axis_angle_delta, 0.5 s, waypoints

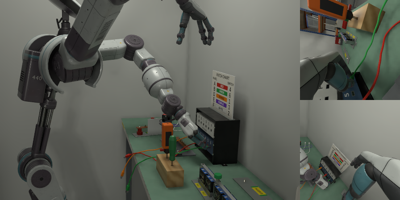R 500 -334 1457, 0 0 -100, 100 0 0, 119, tips 21 -14 152, 30 130 154, 6 130 155. L 625 -284 963, 65 -26 -72, 37 93 0, 0, tips 21 -45 153, 24 -74 155, 9 -56 79. Base. Camera -346 -1419 1470, 50 85 -19, 86 -50 2

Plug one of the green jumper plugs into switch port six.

right position: 0.0 0.0 0.0
left position: 0.3 0.0 -0.2; rotation: -0.80 0.36 0.47 4.0; thumb: 0.1 -1.2 -0.4; index: 0.2 1.3 -0.4; middle: 0.0 0.0 0.0
base: 0.0 0.0 0.0
